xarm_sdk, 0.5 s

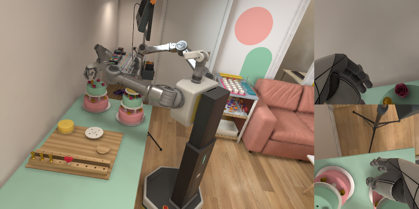R 734 23 342, 8 91 -41, -4 -41 -91, 45, tips 26 88 116, 35 145 115, 6 155 121, -23 146 116. L 816 330 296, 2 4 -100, -41 -91 -4, 32, tips 15 -27 134, 25 -75 135, 7 -74 135, -11 -43 71. Base. Camera -583 1141 1027, 55 -67 -50, -71 -69 15
right.set_servo_cartesian([734.1, 22.9, 341.7, -114.1, 0.0, -5.0])
right.set_gripper_position(371)
right.move_thumb(26.3, 88.1, 116.4)
right.move_index(35.1, 144.5, 115.0)
right.move_middle(5.6, 154.6, 121.1)
right.move_ring(-23.1, 146.0, 116.0)
left.set_servo_cartesian([816.5, 330.3, 295.9, -177.5, -0.2, -24.1])
left.set_gripper_position(259)
left.move_thumb(14.6, -26.8, 134.3)
left.move_index(25.2, -74.9, 135.0)
left.move_middle(7.0, -74.3, 135.4)
left.move_ring(-10.6, -43.3, 71.0)
base.move(0.0, 0.0, 0.0)

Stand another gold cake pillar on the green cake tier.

right.set_servo_cartesian([733.8, 24.8, 341.7, -114.3, 0.0, -5.0])
right.set_gripper_position(369)
right.move_thumb(26.3, 89.0, 116.2)
right.move_middle(5.6, 154.8, 121.0)
right.move_ring(-23.1, 145.9, 116.1)
left.set_servo_cartesian([742.3, 433.7, 280.4, -177.6, 0.1, -20.4])
left.set_gripper_position(263)
left.move_thumb(14.7, -26.2, 134.3)
left.move_index(25.1, -75.0, 135.0)
left.move_middle(6.9, -74.5, 135.4)
left.move_ring(-10.6, -43.3, 71.1)
